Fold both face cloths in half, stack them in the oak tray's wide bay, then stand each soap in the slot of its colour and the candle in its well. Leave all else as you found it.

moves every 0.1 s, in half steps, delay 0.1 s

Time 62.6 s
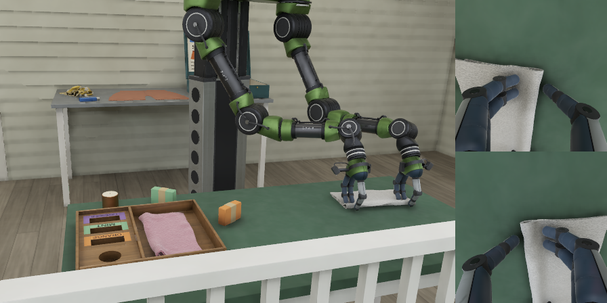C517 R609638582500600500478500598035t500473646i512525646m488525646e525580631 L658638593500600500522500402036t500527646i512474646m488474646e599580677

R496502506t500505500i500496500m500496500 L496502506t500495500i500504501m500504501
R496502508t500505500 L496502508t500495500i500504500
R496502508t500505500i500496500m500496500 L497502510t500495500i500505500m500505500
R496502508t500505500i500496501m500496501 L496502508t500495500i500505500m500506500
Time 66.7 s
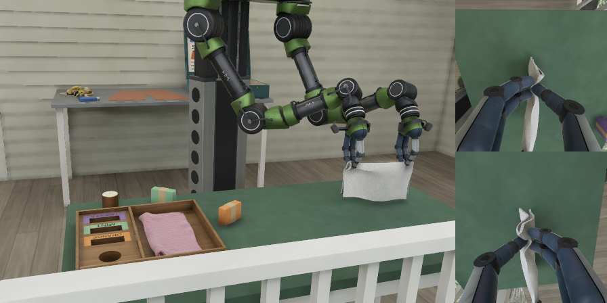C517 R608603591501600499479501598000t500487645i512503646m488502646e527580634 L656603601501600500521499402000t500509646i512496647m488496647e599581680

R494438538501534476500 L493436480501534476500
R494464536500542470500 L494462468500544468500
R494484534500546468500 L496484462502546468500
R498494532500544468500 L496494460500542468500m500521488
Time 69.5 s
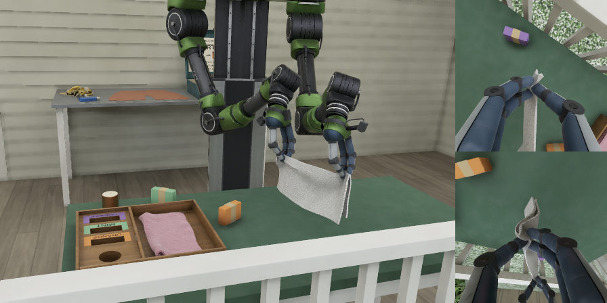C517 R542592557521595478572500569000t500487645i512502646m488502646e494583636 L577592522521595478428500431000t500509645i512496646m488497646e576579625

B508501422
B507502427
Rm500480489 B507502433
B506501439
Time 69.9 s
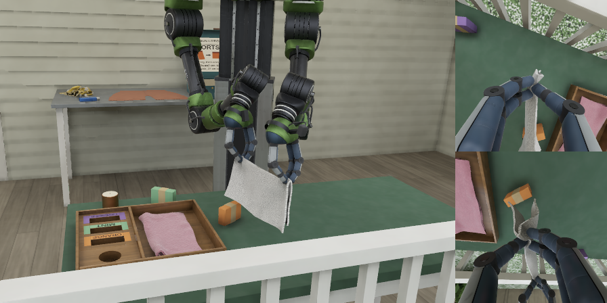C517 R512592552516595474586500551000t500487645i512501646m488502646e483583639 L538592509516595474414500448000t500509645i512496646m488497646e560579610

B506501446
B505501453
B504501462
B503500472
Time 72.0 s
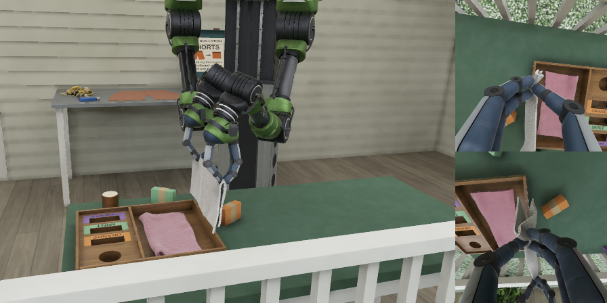C517 R485592552510595471594500533000t500487645i512501645m488502646e472583645 L501592506510595471406500467000t500509645i512496646m488497646e541579599

hold
hold
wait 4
R500514504 L500514504
R500532506 L500532506
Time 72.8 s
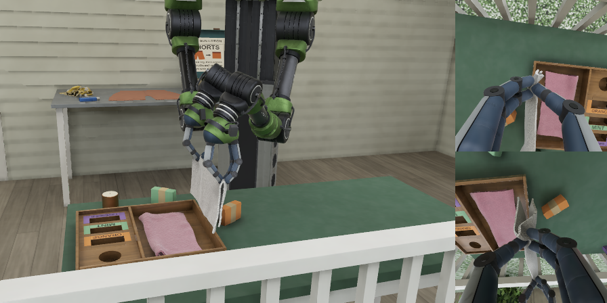C517 R485592552510595471594500533000t500487645i512501645m488502646e472583645 L501592506510595471406500467000t500509645i512496646m488497646e541579599

R503556510 L500556508
R499570512500502500500 L496568508498502500500
R482568505 L478568501
R460558496 L458558494
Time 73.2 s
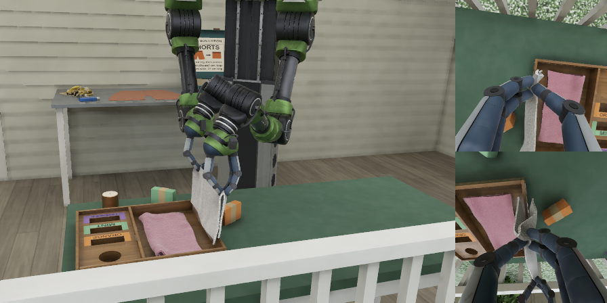C517 R485602553510595471594500533000t500487645i512501645m488502646e471585649 L501602507510595471406500467000t500509645i512496646m488497646e543581602

R439540485 L437540483
R425528480 L427526478
R421524478 L423524476
R423528478 L425528476
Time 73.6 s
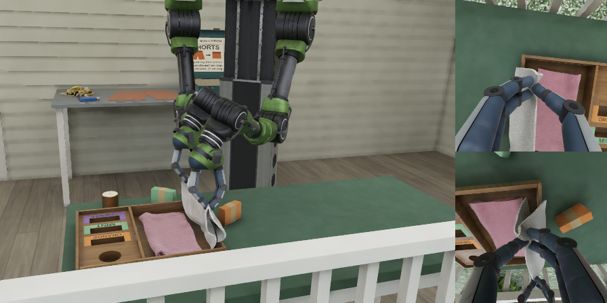C517 R475609550510595471595500533000t500487645i512501645m488502646e467587651 L491609503510595471405500467000t500509645i512496646m488497646e539580601

R427536478 L427536478
R429540478 L431540478
R431548480 L433546479
R435552481 L437552481
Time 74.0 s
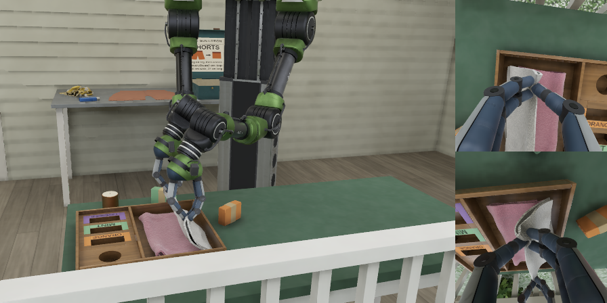C517 R462616546510595471595500533000t500487645i512501645m488502646e463587650 L478616499510595471406500467000t500509645i512496646m488497646e532575596

R439556481 L439556483
R443554483 L445554483
R451546487 L455546486
R463536490 L465534490
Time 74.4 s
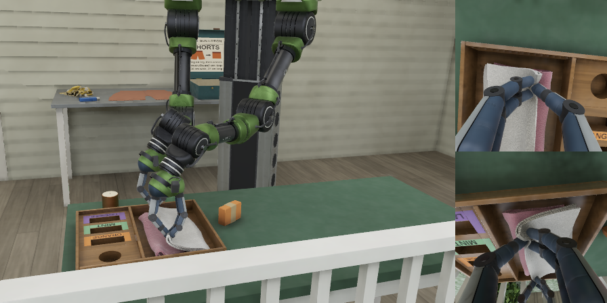C517 R451626542510595471595500533000t500487645i512501645m488502646e460587650 L467626495510595471406500467000t500509645i512496646m488497646e526568591

R478520495 L482520495
hold
hold
hold
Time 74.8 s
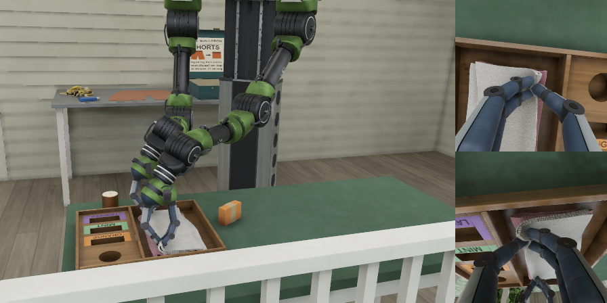C517 R448630541510595471595500533000t500487645i512501645m488502646e458586649 L464630494510595471406500467000t500509645i512496646m488497646e522563588

R498496502t500526486i500483490m500481489 L498496500m500520489
R496496500t500519490i500491494m500489493 L494496500t500482490i500512493m500512493
R492494498t500505497i500506499m500505498 L492494498t500498497i500497498m500496498
R492494498t500494500i500516501m500516500 L492494498t500510500i500486500m500485500
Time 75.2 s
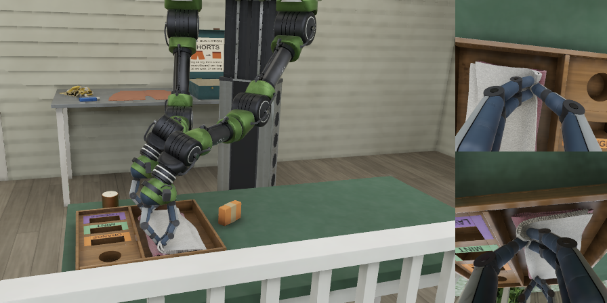C517 R447629541510595471595500532000t500487645i512502645m488502646e458586649 L463630494510595470405500467000t500509645i512496646m488496646e522563588

R492494500t500492501i500517502m500517501 L494492500t500512501i500485501m500484501
R494490500t500491501i500516501m500516501 L494490502t500513501i500485501m500485501
R496472500t500495501i500507501m500507501 L496472502500502500500t500505501i500493501m500493501
R498448502t500499500i500502500m500501500 L500450498502504500500t500503500i500496500m500496500
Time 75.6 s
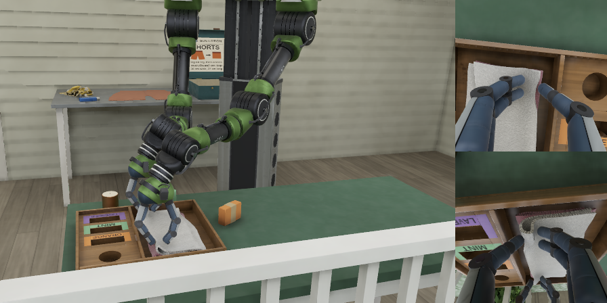C517 R446628541510595471595500532023t500480645i512520646m488520647e458586649 L462628494510595470405500467023t500521645i512481647m488481646e521561587

R494412506i500499500 L512424493504510500500t500509500i500491500m500491500
R487388517 L526412491506518498500t500511500i500490500m500490500
R464388546504504502500i500499500 L546424500510528493500
R438408577508506502500 L565448511511538489500
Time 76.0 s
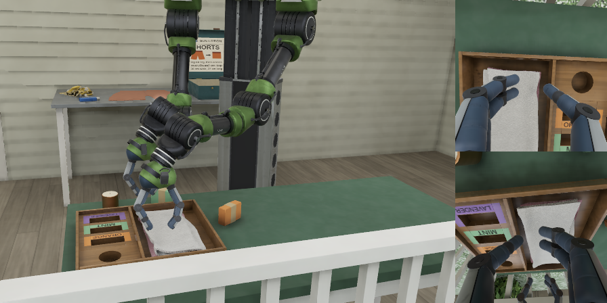C517 R444613542510595471595500532023t500480645i512520647m488519647e457585647 L464616492508596472403501474040t500529646i512472647m488472647e522561586

R417438602512508501500 L581472522509550487500i500498500
R406460615512510501500 L591484523507558486500
R402476619514510503500 L597492523501568486500
R400480621514510503500 L601496521497574486500
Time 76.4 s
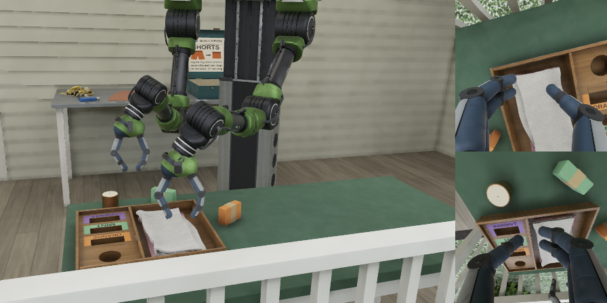C517 R430602559508597476596499527023t500480645i512519647m488519647e454588653 L478611495508596474401509505045t500532646i512469647m488469647e529565586

R400482621514510503500 L603500519489578489500
R400482621514510503500 L603500515485580489500
R400482621514510503500 L603502515477582489500
R400482621514510503500 L605502515473584487500
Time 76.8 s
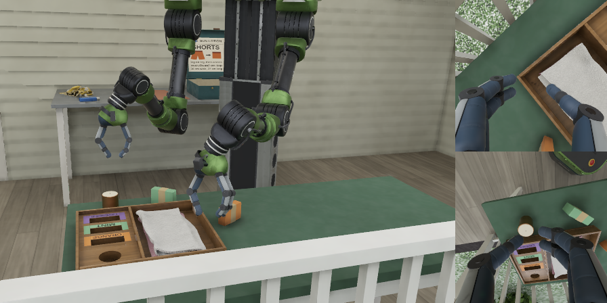C517 R412599580505598483598499522023t500480645i512519647m488519647e450590662 L495610498500594465414518548045t500532646i512469647m488469647e539571588

R400482621514510503500 L605504515467584484500
R400482621514510503500 L603502513463582480500
R400482621514510503500 L603504511459580476500
R400482621514510503500 L601504509456580472500
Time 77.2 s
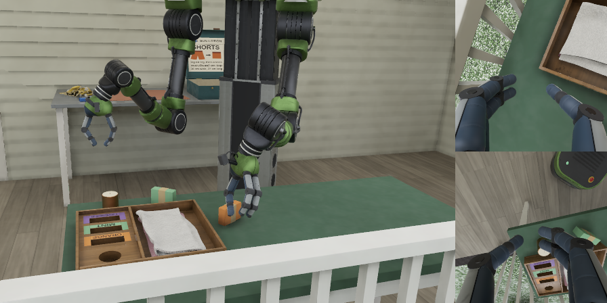C517 R395596601503599490599499516023t500480645i512519647m488519647e447592668 L513611499486585449450538578046t500532646i512469647m488469647e548577594

R404482617512508505500 L603504509458580464500
R410484611512508503500 L601502509460580458500
R427488590510508503500 L603500509467580452500
R445490567508506504500 L603500511475582447500
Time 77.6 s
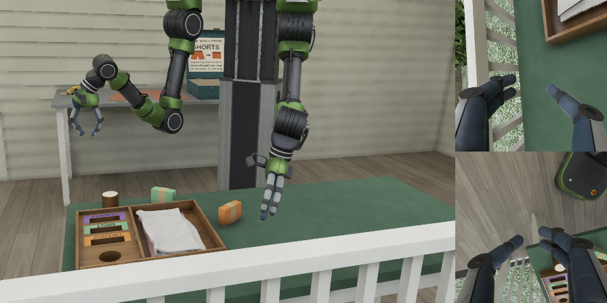C517 R379593621501600497599499511023t500480645i512519647m488519647e443592672 L531611500475574438500564577046t500532646i512469647m488469647e555583602

R470494538 L603498511487582443500
R487496519 L603498511497582440500
L603496513509578441500
L603496515519576443500
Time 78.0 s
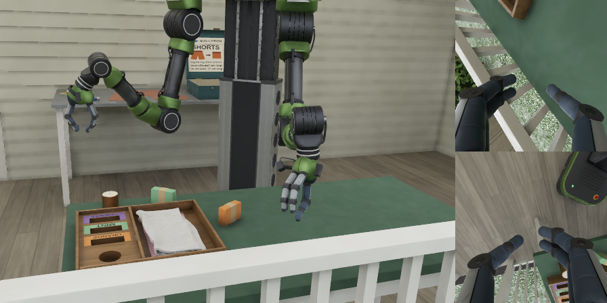C517 R373592628500600500600500509023t500480645i512519647m488519647e441592673 L549611502471579446556560557046t500532646i512469647m488469647e559584604

R500500502 L603494517525574449500
L601494515530572452500
L599494513530570458500
L599494511528570462500
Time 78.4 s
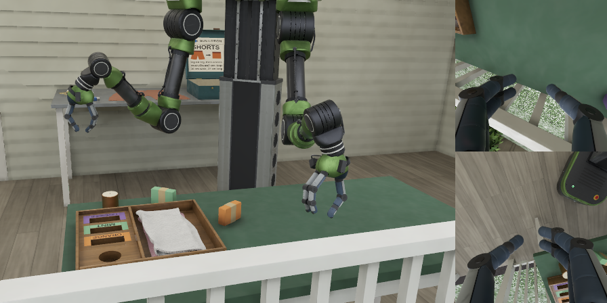C517 R373592628500600500600500509023t500480645i512519647m488519647e441592673 L567611505478593471590531530046t500532646i512469647m488469647e561581599

L599496511526570469500
L599496511525570473500
L599498511523570477500
L599498511519568481500
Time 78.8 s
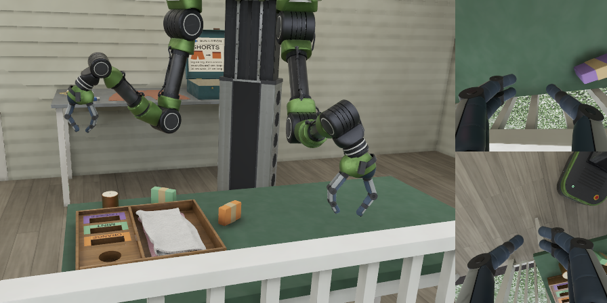C517 R373592628500600500600500509023t500480645i512519647m488519647e441592673 L584611507488599494599511492046t500532646i512469647m488469647e565578594

L597498509513566485500
L595500509509562487500
L589502509504560492500
L583502508500556494500
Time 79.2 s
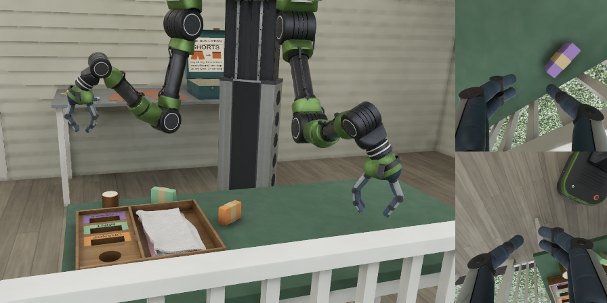C517 R373592628500600500600500509023t500480645i512519647m488519647e441592673 L601611508497600506589505455046t500532646i512469647m488469647e570578594

L575506508496554496500
L567514509492550496500
L551528509490548499500
L533536510490544503500
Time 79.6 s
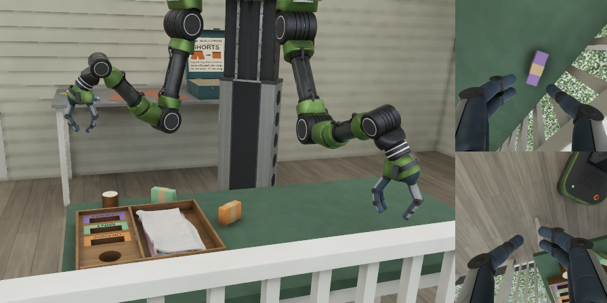C517 R373592628500600500600500509023t500480645i512519647m488519647e441592673 L614613509501600504570502428046t500532646i512469647m488469647e576579598

L516528507492530502500
hold
hold
hold
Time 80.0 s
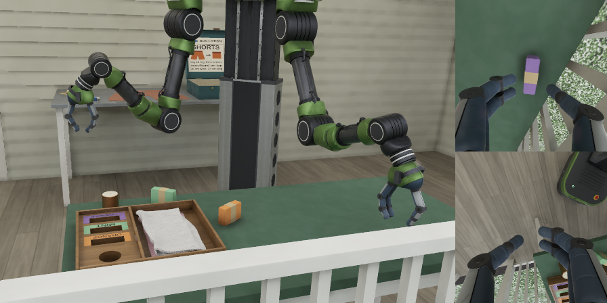C517 R373592628500600500600500509023t500480645i512519647m488519647e441592673 L617617510500600500557500418046t500532646i512469647m488469647e577582603

hold
hold
L498500502
R498500504 L496500502
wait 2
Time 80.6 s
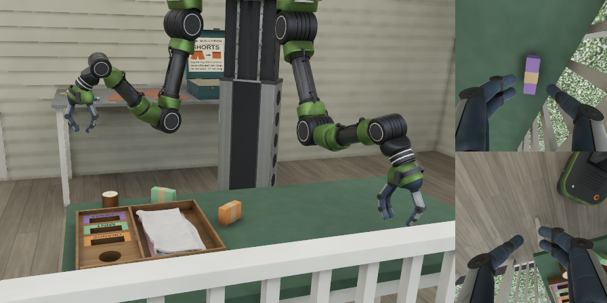C517 R373592628500600500600500509023t500480645i512519647m488519647e441592673 L617618510500600500557500418046t500532646i512469647m488469647e577582603

hold
L500516502500502500500
L502534502500504500500
L502550502
L502552502
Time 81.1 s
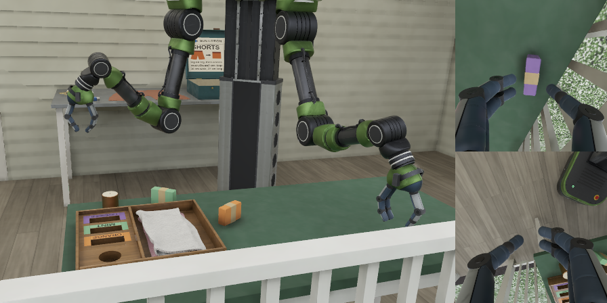C517 R373592628500600500600500509023t500480645i512519647m488519647e441592673 L617620510500600500556500417046t500532646i512469647m488469647e577582604

L500550502
L500542502
L500528502
hold
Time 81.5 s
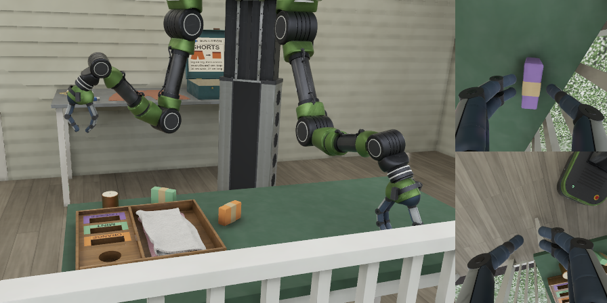C517 R373592628500600500600500509023t500480645i512519647m488519647e441592673 L617629510500600500555500417046t500532646i512469647m488469647e577583605

hold
hold
Lt500495500i500504500m500504500
L498496502i500505500m500505500
Lt500495500i500505500m500505500
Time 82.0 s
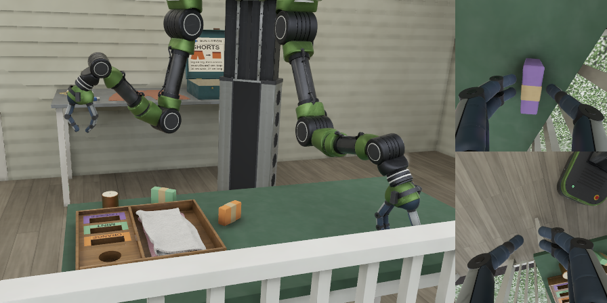C517 R373592628500600500600500509023t500480645i512519647m488519647e441592673 L617631510500600500555500417045t500532646i512470647m488470647e577583605

Lt500495500i500505500m500505500
Lt500495500i500505500m500505500
Lt500495500i500505500m500505500
Lt500495500i500505500m500505500
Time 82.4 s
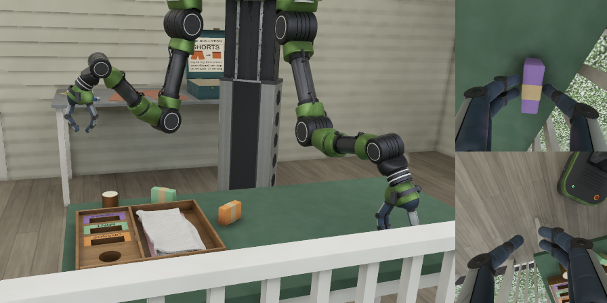C517 R373592628500600500600500509023t500480645i512519647m488519647e441592673 L617631510500600500555500417032t500525646i512476647m488476647e577583605

Lt500495500i500505500m500505500
Lt500499500i500505500m500505500
Lt500497499i500502499m500502499
Lt500494497i500504498m500504498
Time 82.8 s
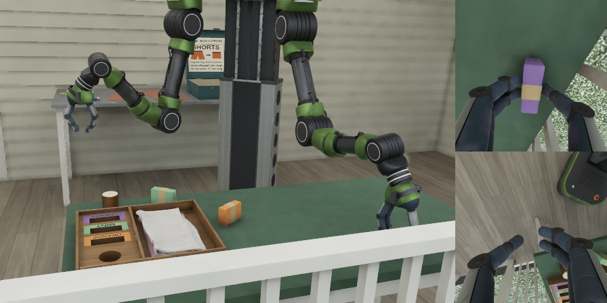C517 R373592628500600500600500509023t500480645i512519647m488519647e441592673 L617631510500600500555500417025t500522646i512480647m488480647e577583605

L500494502t500489496i500506497m500506497
L500476502t500489496i500507497m500507497
L498452502i500508498m500508498
L488418505t500491497
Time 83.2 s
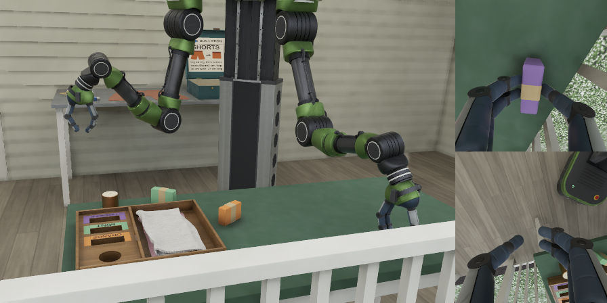C517 R373592628500600500600500509023t500480645i512519647m488519647e441592673 L617629510500600500555500417023t500520645i512480646m488480646e577583605

L468394506
L427404512
L387432516500502500500
L357466522
